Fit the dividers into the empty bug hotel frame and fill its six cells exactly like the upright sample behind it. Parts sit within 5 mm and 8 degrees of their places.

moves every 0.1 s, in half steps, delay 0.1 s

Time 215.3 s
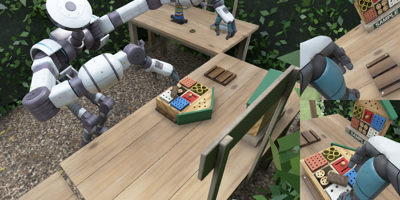C543 R507683484509592537597501474064t522516654i530600655m506599655e375656421 L601674580500600500432500573051t521477653i530406655m506406654e495642666

R548558492524494493500t500498500i500499500m500498500
R536550506516496495500t500501500i500499500e517542502
R521540511t500504500i500498500m500499500e510518503
R508522511t500510499i500494499m500497499e504504502
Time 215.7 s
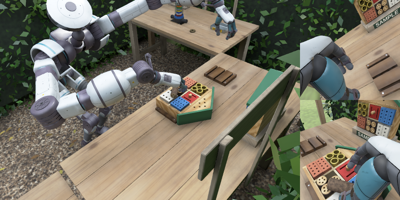C543 R516694484511585552598501479060t522517653i530597655m506597655e378669421 L601675580500600500432500573051t521477653i530406655m506406654e495642666

Rt500501500i501500500m500500499e500502500
Ri500502500m500501500
hold
hold
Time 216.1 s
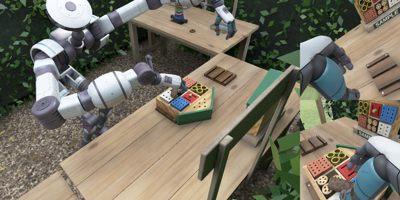C543 R517695485511585552598500478056t521520653i530596654m506597654e379670421 L600674580500600500432500573051t521477653i530406655m506406654e495642666

hold
R501510507
R503524515
R505538523
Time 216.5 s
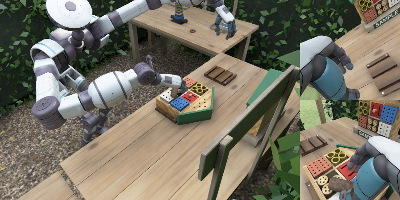C543 R517697486511585552598500478057t521519653i530597654m506597654e379670421 L600674580500600500432500573051t521477653i530406655m506406654e495642666

R506542526
R504538525
R505530521498502499500t500502500i500499500m500498500
R502520513t500506500i500496500m500495500
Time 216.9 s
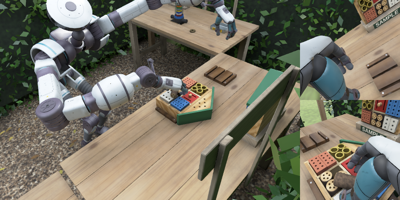C543 R518705491511585552598500478057t521519653i530597654m506597654e381674422 L601674580500600500432500573051t521477653i530406655m506406654e495642666

R502510505500500500500
Rt500505500i500496500m500495500
R500500500t500504500i500496500m500495500
Rt500504500i500496500m500495500
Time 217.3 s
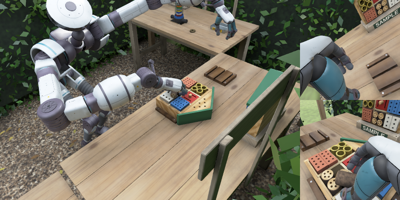C543 R519707492512585551597500478045t522526653i530591654m506590654e382675422 L601674580500600500432500573051t521477653i530406655m506406654e495642666

Rt500504500i500496500m500495500
Rt500504499i500496500m500495500
Rt500505499i500496500m500495500
Rt500504500i500496500m500495500
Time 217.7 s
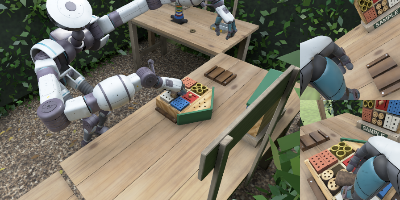C543 R519707492512585551597500478035t522530653i530587654m506584654e382675422 L601674580500600500432500573051t521477653i530406655m506406654e495642666

Rt499498500i500496500m499500500
Ri500496500m500501499
Rm500501500
R500502500t500501500i500501500
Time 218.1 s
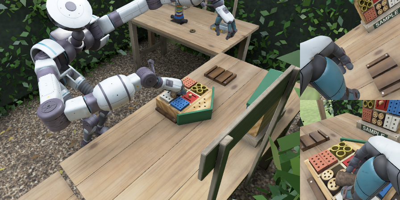C543 R519707492512585551597500478034t521529653i530582654m506584654e382675422 L601674580500600500432500573051t521477653i530406655m506406654e495642666

Rt501510498i500497499m500497499
Rt502518496i500491497m500494498
Rt502523494i500486496m500492497
R500498500i500486496
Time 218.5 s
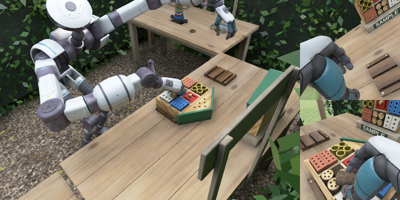C543 R519707492512585551597500478030t522532652i530582654m505583654e382675422 L601674580500600500432500573051t521477653i530406655m506406654e495642666

R500486500i500486496m501492498e502486501
R500470500e502480501
R493454492493500501500e496468500
R485448482485498503500
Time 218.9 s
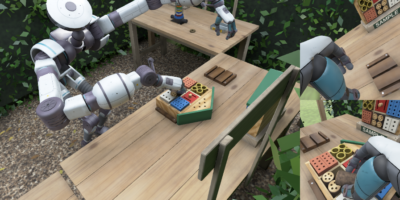C543 R519703492512585551597500478029t522533653i530582654m506582654e382673422 L601674580500600500432500573051t521477653i530406655m506406654e495642666

R474456472477496505500
R468476467468494508500
R466488461464494508500
R466494461462494507500
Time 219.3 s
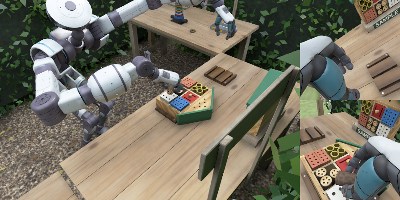C543 R513696485507594534598500481029t522532653i530581654m506582654e380665422 L601674580500600500432500573051t521477653i530406655m506406654e495642666

R466496463462494507500e488462500
R465496465464494508500e490462501
R466498463464494508500e488466500
R467500464462494507500e488472500
